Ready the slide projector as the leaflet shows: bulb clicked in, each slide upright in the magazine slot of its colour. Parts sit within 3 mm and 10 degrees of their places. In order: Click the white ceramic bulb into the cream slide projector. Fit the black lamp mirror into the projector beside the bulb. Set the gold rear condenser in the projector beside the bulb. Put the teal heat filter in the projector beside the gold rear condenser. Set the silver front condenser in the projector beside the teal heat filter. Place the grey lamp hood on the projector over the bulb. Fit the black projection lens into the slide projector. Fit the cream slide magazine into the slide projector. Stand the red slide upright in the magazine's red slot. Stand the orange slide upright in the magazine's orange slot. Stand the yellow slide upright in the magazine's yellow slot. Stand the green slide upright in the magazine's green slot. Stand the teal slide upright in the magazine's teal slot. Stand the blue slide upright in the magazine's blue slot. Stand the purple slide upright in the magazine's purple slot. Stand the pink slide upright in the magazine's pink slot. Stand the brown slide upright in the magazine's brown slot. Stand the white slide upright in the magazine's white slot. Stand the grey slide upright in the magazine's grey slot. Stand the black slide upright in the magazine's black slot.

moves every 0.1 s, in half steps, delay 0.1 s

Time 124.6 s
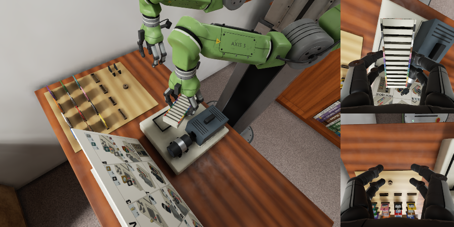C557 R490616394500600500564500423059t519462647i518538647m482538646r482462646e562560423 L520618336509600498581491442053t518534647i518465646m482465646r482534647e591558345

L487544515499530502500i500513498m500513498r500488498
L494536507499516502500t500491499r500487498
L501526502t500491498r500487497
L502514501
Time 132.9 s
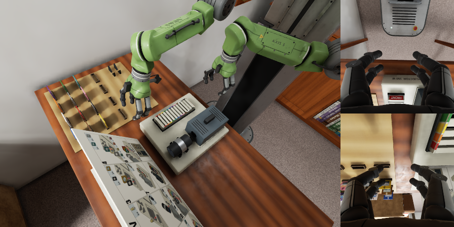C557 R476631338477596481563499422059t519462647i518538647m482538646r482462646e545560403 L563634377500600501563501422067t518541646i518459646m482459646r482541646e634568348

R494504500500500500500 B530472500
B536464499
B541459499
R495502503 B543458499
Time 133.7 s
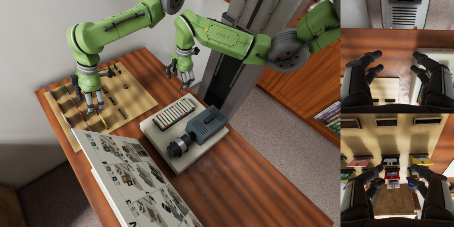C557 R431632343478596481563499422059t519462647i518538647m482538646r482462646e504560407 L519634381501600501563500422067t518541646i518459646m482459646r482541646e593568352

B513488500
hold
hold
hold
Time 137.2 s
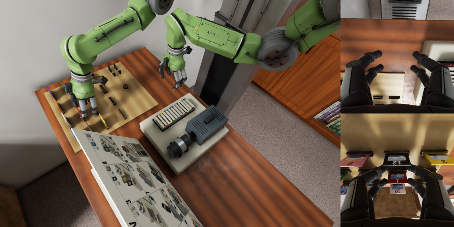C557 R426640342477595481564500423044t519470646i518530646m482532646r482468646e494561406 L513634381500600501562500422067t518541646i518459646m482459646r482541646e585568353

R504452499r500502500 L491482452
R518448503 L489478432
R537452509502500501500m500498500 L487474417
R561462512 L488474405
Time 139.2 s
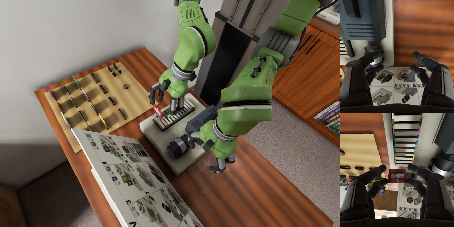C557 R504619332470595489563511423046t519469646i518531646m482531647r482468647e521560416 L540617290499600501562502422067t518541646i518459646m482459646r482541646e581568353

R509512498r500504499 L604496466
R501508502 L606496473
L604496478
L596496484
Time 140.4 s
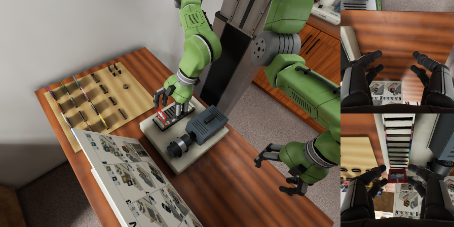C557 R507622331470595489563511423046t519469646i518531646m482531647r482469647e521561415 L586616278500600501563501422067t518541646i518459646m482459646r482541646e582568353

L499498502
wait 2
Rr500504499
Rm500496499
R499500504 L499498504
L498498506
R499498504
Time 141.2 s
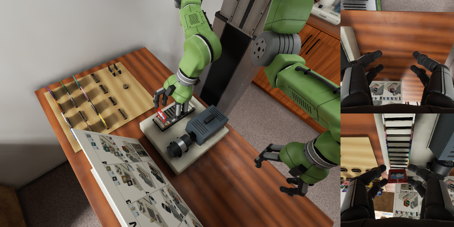C557 R507622331470595489563511423046t519469646i518531646m482531647r482469646e521561415 L586616278500600501563501422067t518541646i518459646m482459646r482541646e582568353

R499498504 L499498502
hold
L499498502
R500500500
R501506498
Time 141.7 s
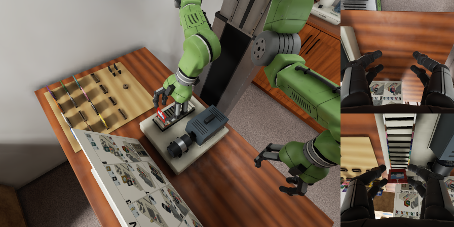C557 R507622331470595489563511423046t519469646i518531646m482531647r482469646e521561415 L586616278500600500562500422067t518541646i518459646m482459646r482541646e582568353

R501512498
R500512500
R500510500
R502506499
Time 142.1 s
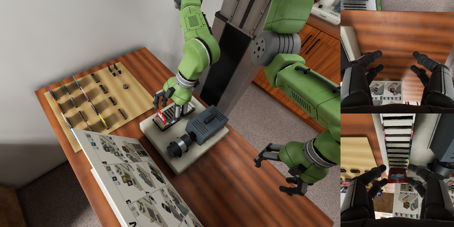C557 R507624330470595489563511423046t519469646i518531646m482531647r482469646e521561414 L585616278500600501562500422067t518541646i518459646m482459646r482541646e582568353

R502504499
R501504502497498497500
R498508506493498494500
R496512507492500493500
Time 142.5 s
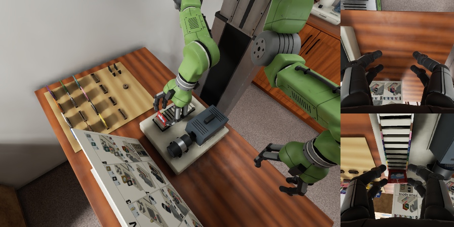C557 R507625330471595489563510423046t519469646i518531646m482531647r482469646e521561414 L586616278500600501562501422067t518541646i518459646m482459646r482541646e582568353

R496514507492500493500r500505500
R496512507492500493500
R498512508493500494500
R499508504
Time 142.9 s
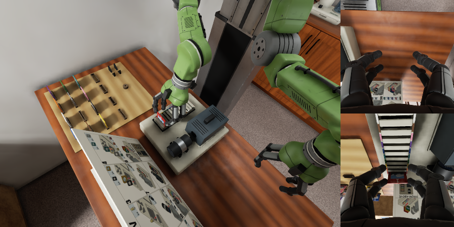C557 R506628331476596483563502423046t519469646i518531646m482531647r482469647e520563418 L585616278500600501562501422067t518541646i518459646m482459646r482541646e582568353

R499502502498500499500
hold
Rm500495499
hold
Rr500504499
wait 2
Rt500496500i500504500m500500499r500500499
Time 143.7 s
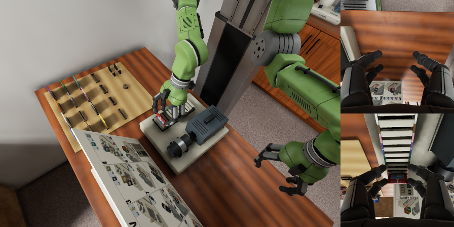C557 R506629331477596481564500423046t519469646i518531646m482531646r482469647e520563420 L585616278500600501562500422067t518541646i518459646m482459646r482541646e582568353

R499496502t500494500i500507500m500503500r500497499
R499492502i500506500m500504500r500496499
R499484502m500504500r500495500
R501468504m500504500
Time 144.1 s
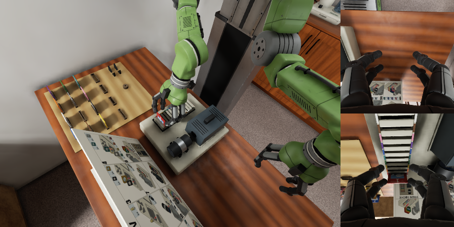C557 R506628331477596481564500423056t519464646i518536646m482534646r482467646e520563420 L585616278500600501562501422067t518541646i518459646m482459646r482541646e582568353

R497456503
R480460505
R458472509
R434484512
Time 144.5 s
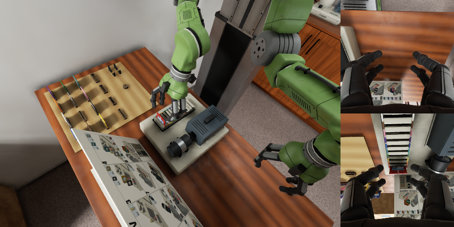C557 R504621331477596481564500423058t519463646i518537646m482537646r482463646e520562420 L586616278500600501562501422067t518541646i518459646m482459646r482541646e582568353

R414492515
R403500519
R398504520
R398506520
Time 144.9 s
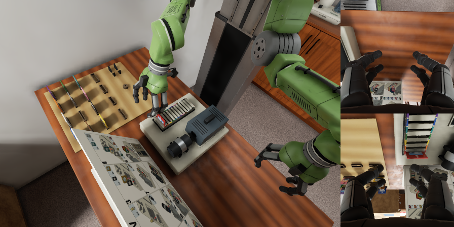C557 R484619335478596481564500423058t519463646i518537646m482537646r482463646e517562421 L585616278500600501562501422067t518541646i518459646m482459646r482541646e582568353

R398508520
R398510520
R397510518
R396510520
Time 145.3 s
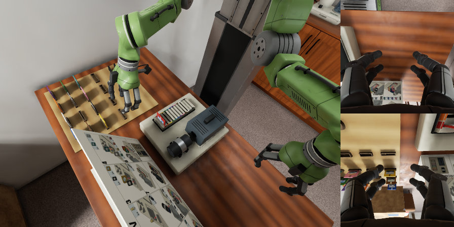C557 R465621338478596481564499423058t519463646i518537646m482537646r482463646e514562419 L585616278500600500562501422067t518541646i518459646m482459646r482541646e582568353

R396508520
R398510520
R399510518
R399512518
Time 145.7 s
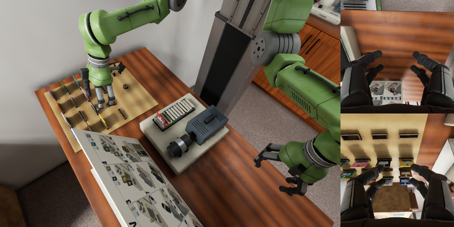C557 R442624342478596481564500423058t519463646i518537646m482537646r482463646e505561413 L585616278500600500562500422067t518541646i518459646m482459646r482541646e582568353

R398512520
R398512520
R401514519
R414514517
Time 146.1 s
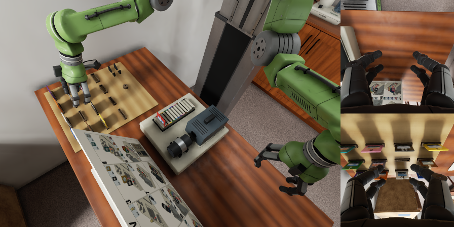C557 R420627346478596481564499423058t519463646i518537646m482537646r482463646e492558407 L585616278500600500562500422067t518541646i518459646m482459646r482541646e582568353

R430514513
R449514510
R467516507
R482514503
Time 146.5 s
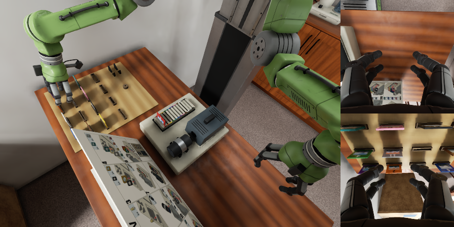C557 R404630349478596481564500423058t519463646i518537646m482537646r482463646e480554404 L585616278500600500562500422067t518541646i518459646m482459646r482541646e582568353

R491510502
R499506502
R502504501
hold
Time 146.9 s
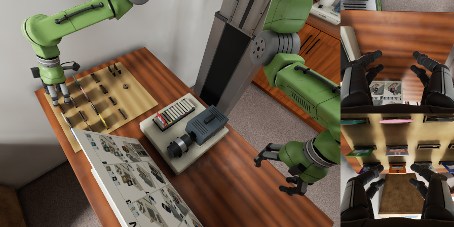C557 R401633349478596481564500423058t519463646i518537646m482537646r482463646e477553402 L585616278500600500562500422067t518541646i518459646m482459646r482541646e582568353

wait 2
R501498502
hold
R501506502
R501514502499502502500
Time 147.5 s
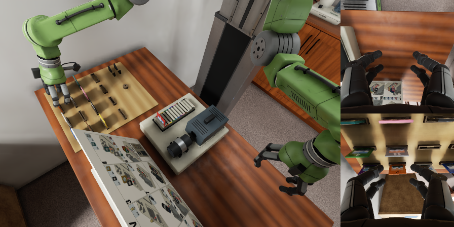C557 R401633349477596481564500423058t519463646i518537646m482537646r482463646e477553402 L585616278500600500562500422067t518541646i518459646m482459646r482541646e582568353

R503522503
R503528503
R501524502
R501516502
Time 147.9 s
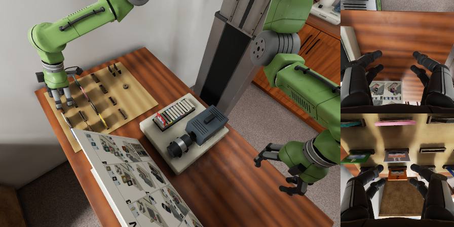C557 R401639349477595482563500422058t519463646i518537646m482537646r482463646e477553402 L585616278500600500562500422067t518541646i518459646m482459646r482541646e582568353

R501508502
R502502501
hold
R502498501498500499500
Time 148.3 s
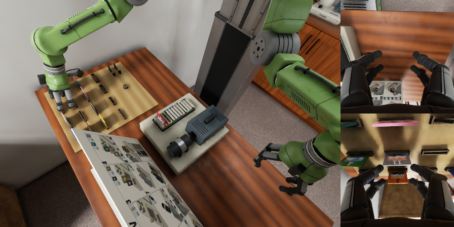C557 R401641349476595482563500422058t519463646i518537646m482537646r482463646e476553401 L585616278500600500562500422067t518541646i518459646m482459646r482541646e582568353

hold
hold
Rt500503500i500497500m500498500r500502500
Rt500505500i500495500m500495500r500505500
hold
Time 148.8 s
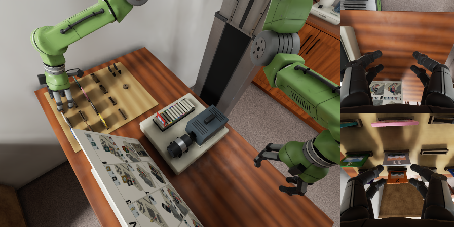C557 R401641349477595481563500422058t519463646i518537646m482537646r482463646e476553402 L585616278500600500562500422067t518541646i518459646m482459646r482541646e582568353

Rt500504500i500496500m500495500r500504500
Rt500504500i500495500m500495500r500505500
Rt500501500i500498500m500499500r500501500
R501498502t500502500i500497500m500497500r500503500
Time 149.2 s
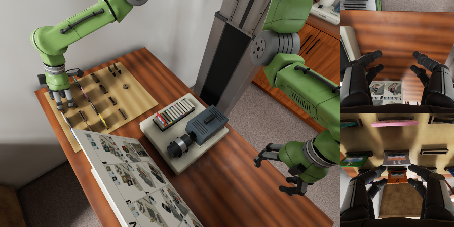C557 R401641349477595481563500422047t519469646i518532646m482532646r482468646e476553402 L585616278500600500562500422067t518541646i518459646m482459646r482541646e582568353

R501490502t500499500i500501500m500499500r500501500
R501480502
R504462501
R510450501
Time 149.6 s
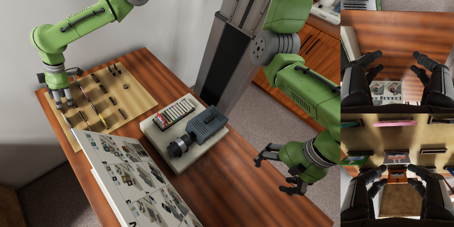C557 R401639349477595481563500422045t519469646i518531646m482532646r482468646e477553402 L585616278500600500562500422067t518541646i518459646m482459646r482541646e582568353

R532448497502500501500r500502500
R559456492m500498500
R585464487502500501500
R600470485503500503500
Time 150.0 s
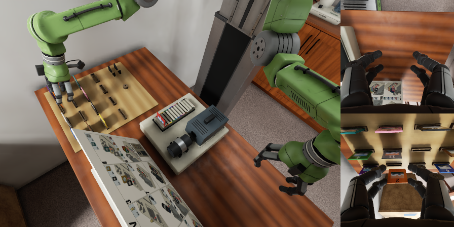C557 R410628348476595482563501422046t519469646i518531646m482532647r482468647e489557406 L585616278500600500562500422067t518541646i518459646m482459646r482541646e582568353

R609474484
R611478484502500501500
R611480484502500501500r500503500
R611482484504498501500m500497500
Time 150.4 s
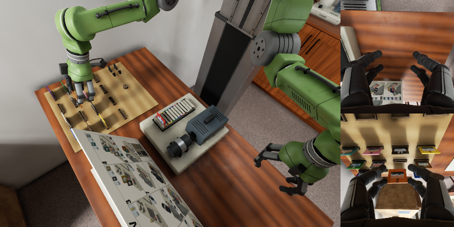C557 R431623345474595483563503422046t519469646i518531646m482532647r482468647e501560411 L586616278500600501562500422067t518541646i518459646m482459646r482541646e582568353

R613482483e545510524 Le500498500
R613484483502500499500
R611484484504500499500
R611484484504500501500
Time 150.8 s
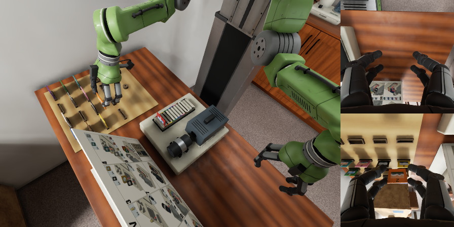C557 R454619341473595485563506422046t519469646i518531646m482532647r482468647e512562417 L585616278500600501562501422067t518541646i518459646m482459646r482541646e582568353

R613484485
R613486485502500501500
R611486484504500501500
R613488483r500503499
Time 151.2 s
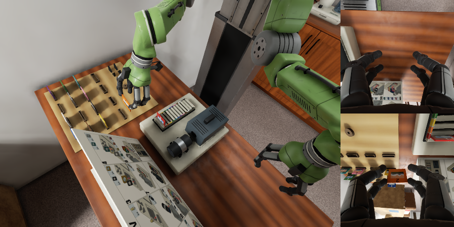C557 R478615338471595487562509422046t519469646i518531646m482532647r482468647e517561420 L585616278500600501562500422067t518541646i518459646m482459646r482541646e582568353

R611490484502498499500m500497499
R604494487502498499500
R586506490502500499500m500496499
R562518493502500501500
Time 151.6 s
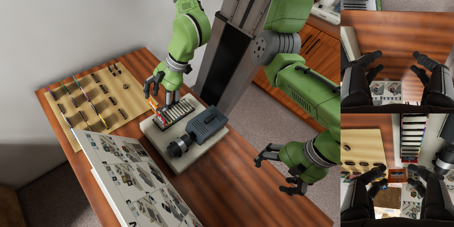C557 R501613334470595489563511423046t519469646i518531646m482532647r482468647e520559418 L585616278500600501562500422067t518541646i518459646m482459646r482541646e582568353

R534530497
R511538499501500498500
R499534502
R499520502r500504499
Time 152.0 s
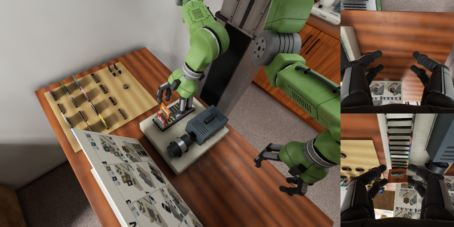C557 R510620333469595490562512423046t519469646i518531646m482531647r482468647e522560416 L586616278500600500562500422067t518541646i518459646m482459646r482541646e582568353

R501510504
R501504502r500504500
hold
hold
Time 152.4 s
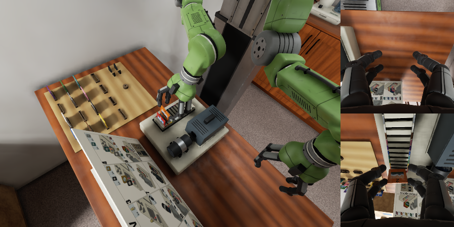C557 R510622333470595490563512423046t519469646i518531646m482532647r482469646e522560416 L585616278500600501562500422067t518541646i518459646m482459646r482541646e582568353

hold
hold
hold
R496502499499500498500r500504499
R495506496
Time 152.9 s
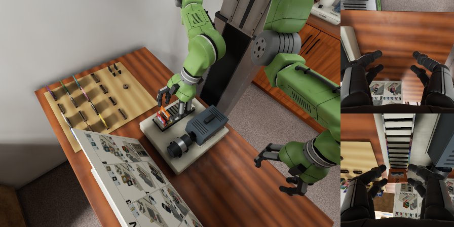C557 R510622333470595490563512423046t519469646i518531646m482532647r482468647e522560416 L585616278500600501562501422067t518541646i518459646m482459646r482541646e582568353

R497510497501502498500m500496500
R500510500
R502506499
R504504499498500499500
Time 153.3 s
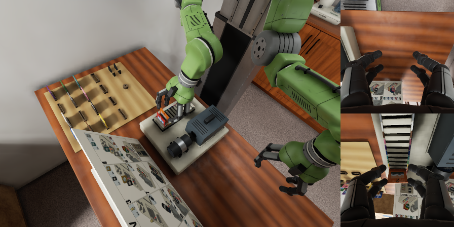C557 R509624332471595490562511422046t519469646i518531646m482532647r482469647e521560415 L585616278500600501562500422067t518541646i518459646m482459646r482541646e582568353

R502504501496500499500
R499508504493500496500m500495499
R496512507492500493500
R495514509492500493500
